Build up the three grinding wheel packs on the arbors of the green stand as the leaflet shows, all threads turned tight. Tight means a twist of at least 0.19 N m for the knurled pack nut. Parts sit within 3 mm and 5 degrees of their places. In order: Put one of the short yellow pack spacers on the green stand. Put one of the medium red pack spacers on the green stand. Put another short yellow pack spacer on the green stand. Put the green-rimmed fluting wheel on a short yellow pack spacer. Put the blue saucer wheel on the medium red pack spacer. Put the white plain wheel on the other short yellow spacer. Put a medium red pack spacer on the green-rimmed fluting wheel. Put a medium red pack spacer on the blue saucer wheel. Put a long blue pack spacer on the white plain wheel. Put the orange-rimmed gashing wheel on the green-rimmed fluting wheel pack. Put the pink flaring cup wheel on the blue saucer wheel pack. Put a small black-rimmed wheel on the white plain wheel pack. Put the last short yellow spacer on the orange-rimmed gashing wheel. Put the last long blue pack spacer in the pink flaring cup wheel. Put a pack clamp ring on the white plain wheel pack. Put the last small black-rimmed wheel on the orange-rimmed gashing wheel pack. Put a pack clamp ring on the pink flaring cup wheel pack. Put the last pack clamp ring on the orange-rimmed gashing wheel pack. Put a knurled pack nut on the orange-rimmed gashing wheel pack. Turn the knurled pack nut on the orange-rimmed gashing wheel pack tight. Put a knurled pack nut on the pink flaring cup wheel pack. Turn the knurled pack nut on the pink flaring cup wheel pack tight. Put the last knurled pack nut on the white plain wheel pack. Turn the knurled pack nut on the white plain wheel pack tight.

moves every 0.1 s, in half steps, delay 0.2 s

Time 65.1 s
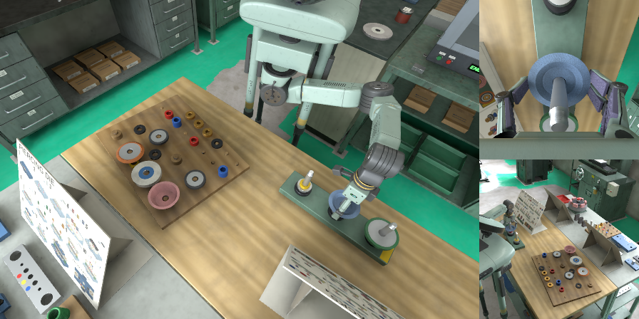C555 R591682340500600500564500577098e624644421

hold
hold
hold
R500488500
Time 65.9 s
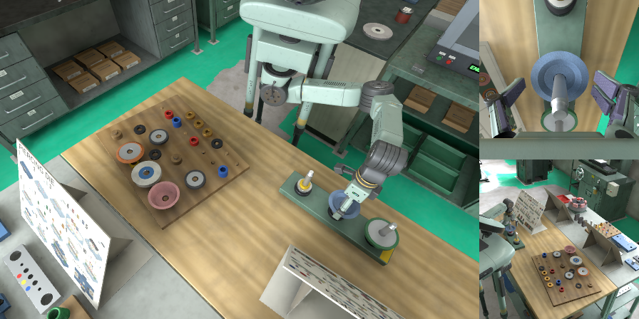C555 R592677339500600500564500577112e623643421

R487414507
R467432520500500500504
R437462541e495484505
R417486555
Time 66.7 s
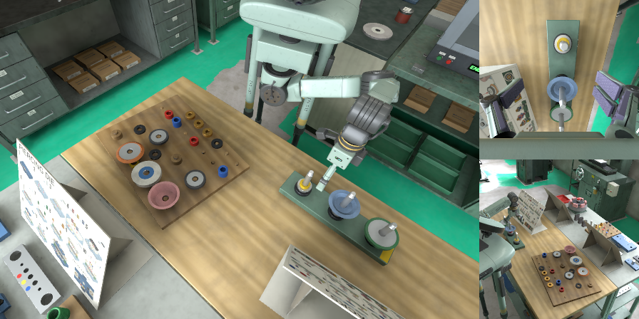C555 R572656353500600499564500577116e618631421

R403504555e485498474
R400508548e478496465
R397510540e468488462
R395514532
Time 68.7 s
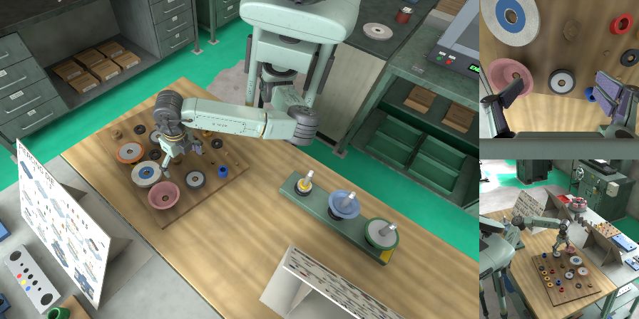C555 R459676371501600501564499577116e550632376

R396528496
R412522497
R434518498
R458512497
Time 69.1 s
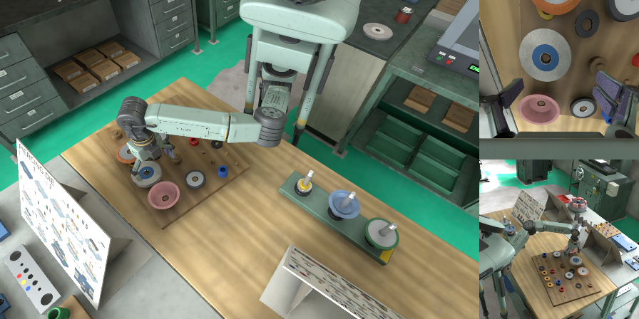C555 R436682370501600501564499577116e527636377

R478508495
R490504497
hold
hold
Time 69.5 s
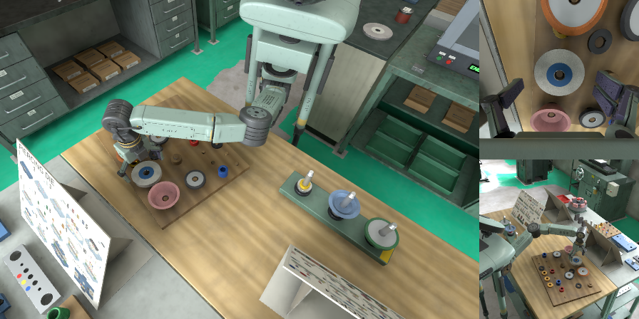C555 R428684370500600500564500577116e517638379

hold
R500522502
R500544502
R500550500
R500540500
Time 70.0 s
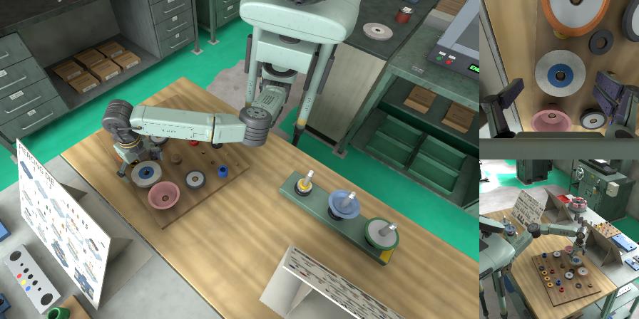C555 R428686370500600500564500577116e517638379

R502524500
hold
R500500500
R500498502500500500470
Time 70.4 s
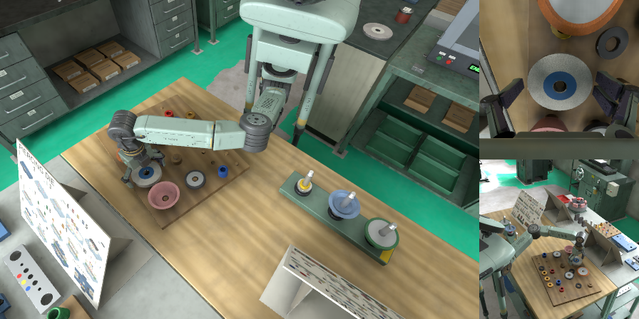C555 R428695370500600500564500577116e518642377

hold
hold
hold
hold
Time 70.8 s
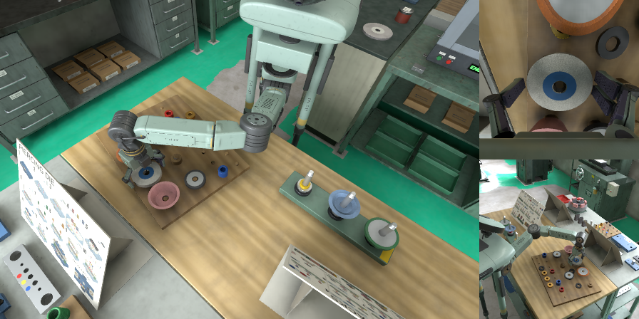C555 R428695371500600500564500577110e518642377

hold
hold
hold
hold
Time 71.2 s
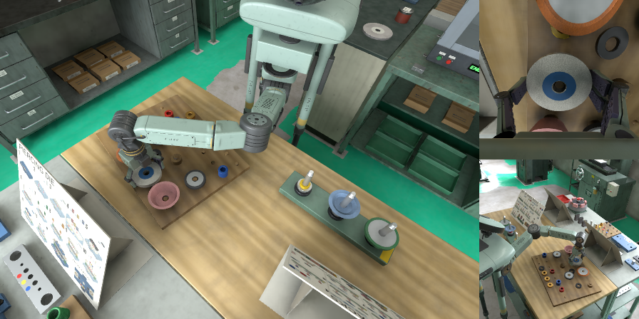C555 R428694371500600500564500577099e518642377

hold
R498478498
R502454498
R518432500
R540426501
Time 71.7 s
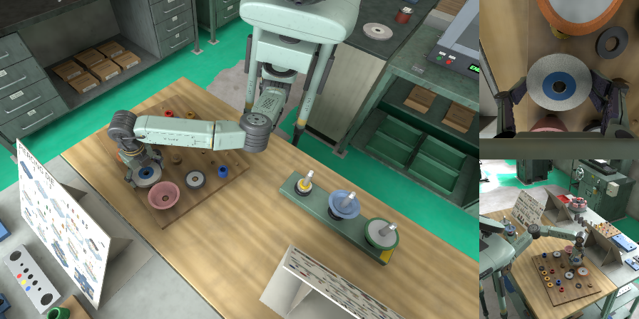C555 R428692370500600500564500577099e518640378

R570442502
R594468503
R608480503
R611484501
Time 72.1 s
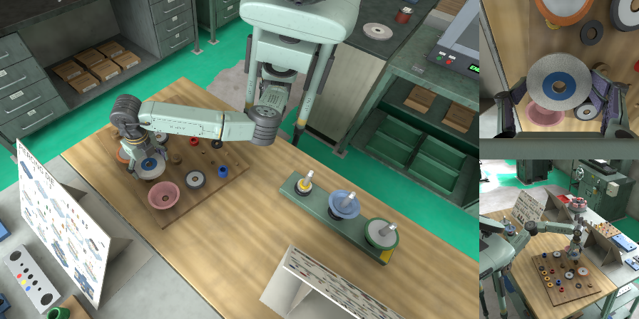C555 R437679371500600499564501577099e526635378

R608484503
R608484503
R613484501
R612484503
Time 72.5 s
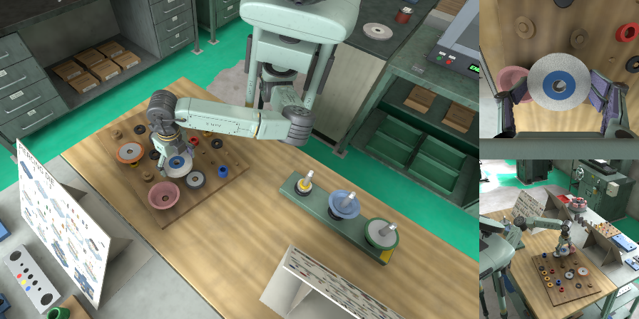C555 R460676371499600499564501577099e549632376

R610484503
R606484503
R609486501
R613486501
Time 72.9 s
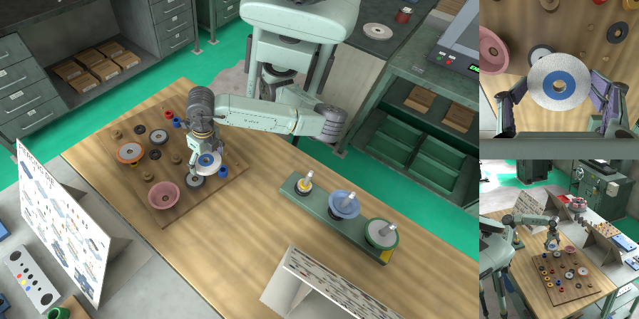C555 R484672371499600499564501577099e572632381

R610484503
R608484503e584512552
R609486501e584492571
R611486499e580494576
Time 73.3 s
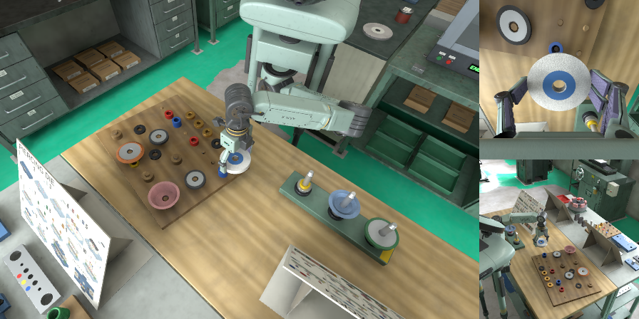C555 R508669372499600499564501577099e592636389

R611486495e571494579
R610488489e563496580
R607490481e553490579
R608492475e544492574
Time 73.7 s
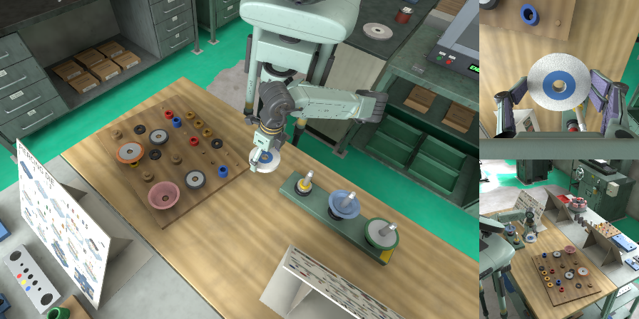C555 R531667371499600500564501577099e610636405

R603494468e533498558
R593498467e522490553
R574500471e513488540
R549498478e508496519
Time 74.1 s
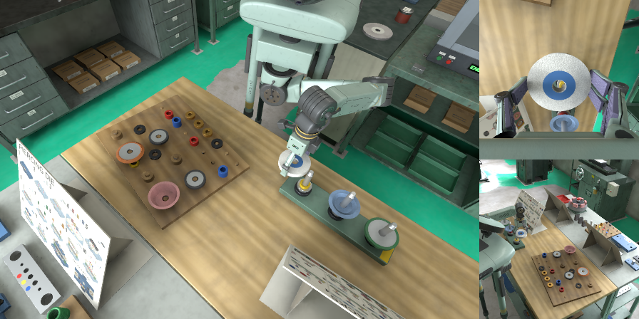C555 R554665366499600500564500577099e620635420

R522498486
hold
R500500500
hold
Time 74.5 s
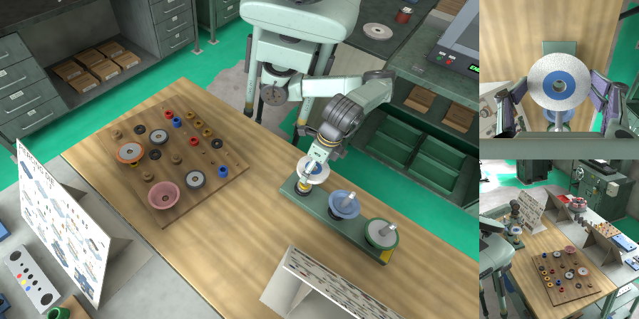C555 R565665361500600500564500577099e622634425

R500500500
R500508500505500507500
R498518500509500511500
R500522500
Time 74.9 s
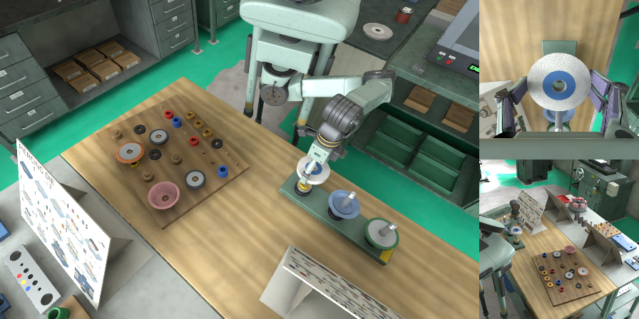C555 R565666361500600500564500577099e622634425

R500524502502500502500
R500534502
R500548500
R500556500e507514507
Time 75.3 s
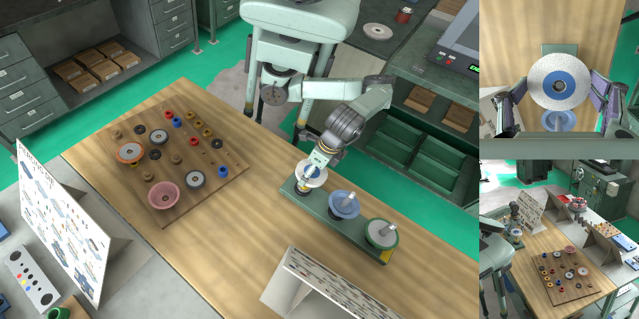C555 R565672361495600504564500577099e624639425

R500554500e504494517
R500544500e502490514
R500526500
R500512500
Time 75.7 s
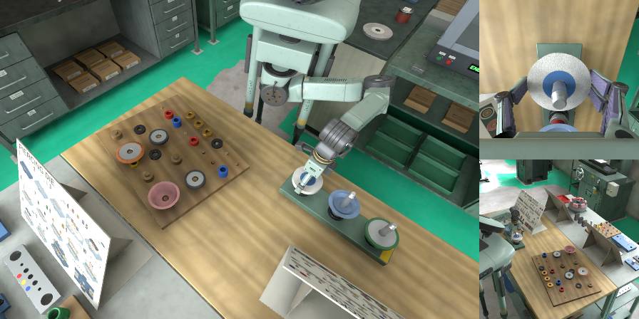C555 R565683361495600505564500577099e625641426

hold
hold
R500500500500500500513
hold
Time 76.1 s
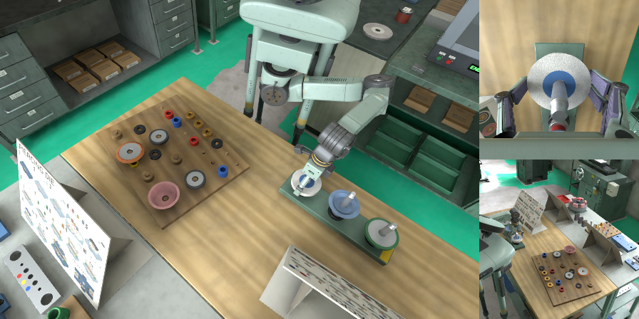C555 R565686361495600504564500577099e625641427

hold
hold
R500496500
R500478500
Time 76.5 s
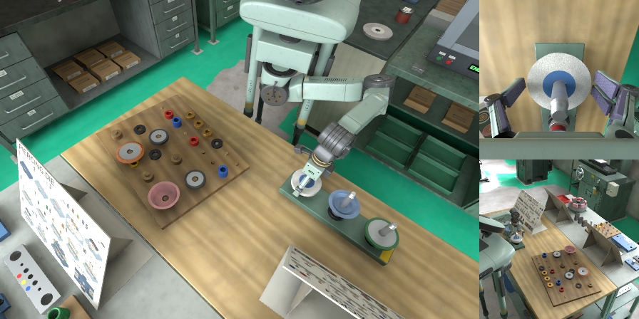C555 R565686361495600504564500577112e625641427

R500454500
R500430500
R498418502
R483416508
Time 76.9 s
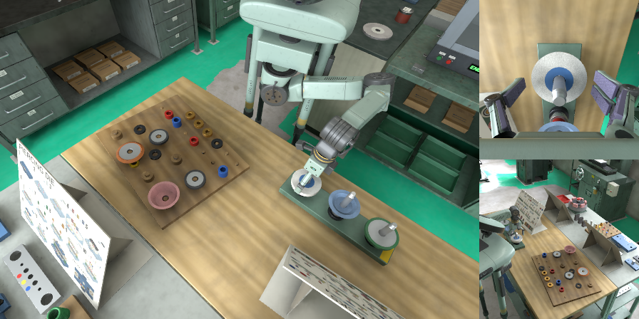C555 R565677361495600504564500577112e624637427

R462428518500500500460e480474482
R432458532500500500460e481490472
R412490544500500500460e482502464
R401504553500500498460e478494463
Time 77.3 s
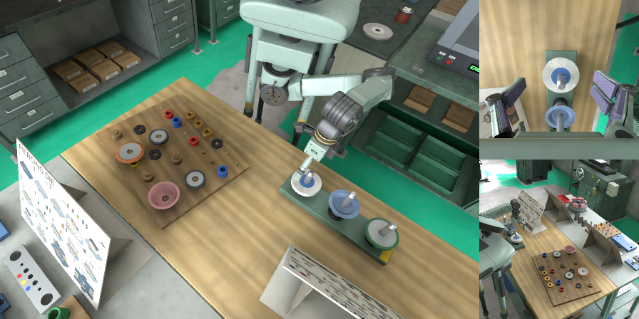C555 R560662364495600504564501577108e621632425

R401508555500500498460e474492461
R400514559500500500464e471500452
R405516557e467494454
R406518561
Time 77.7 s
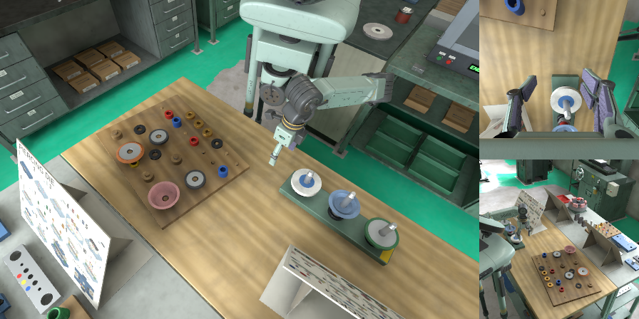C555 R536663377496600503563500577070e614630415

R410518562500500500500e455484454
R408518564e445498437
R404520563500500500500e433508423
R408520562e423510422
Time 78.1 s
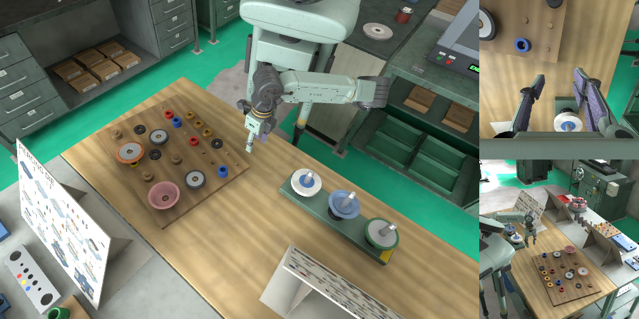C555 R519667389497600503563500577052e608627408

R408520564e412508425
R410520562500500500500e402508430
R408520562e389510434
R408518562e382510444
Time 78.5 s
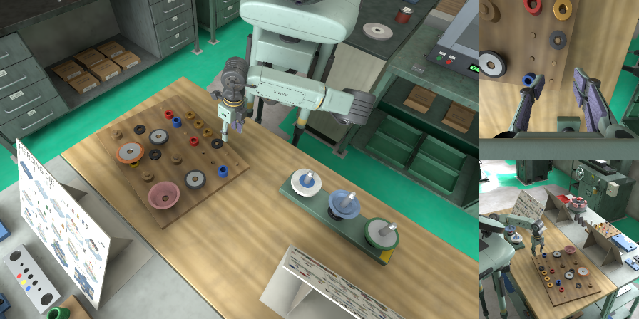C555 R499671402498600502563500577052e591628392

R408518562500500500500e373514451
R408520564e366518460
R406520563e366516474
R408520562498500502500e374502493
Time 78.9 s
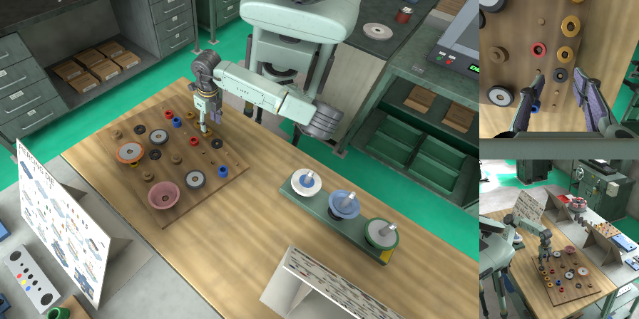C555 R476675418499600502563499577052e557630378

R408518560e373512499
R408518562e374512511
R408520562500500500500e386498525
R410520560e386512529
